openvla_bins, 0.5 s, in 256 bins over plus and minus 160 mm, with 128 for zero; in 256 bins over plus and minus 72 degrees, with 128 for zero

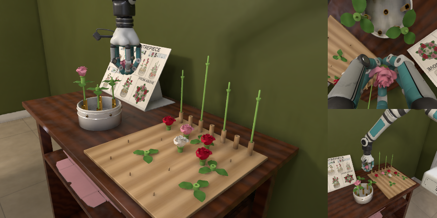R -136 -139 881, -3 93 37, 81 -20 55, 9, tips 0 -11 145, 12 -3 145, 8 11 146, -7 10 146, -11 -3 145. Base. Camera 418, 3 -93 -37

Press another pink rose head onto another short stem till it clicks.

79 122 166 127 125 127 47 128 128 128 128 128 128 128 128 128 128 128 128 128 128 128 128 128 128
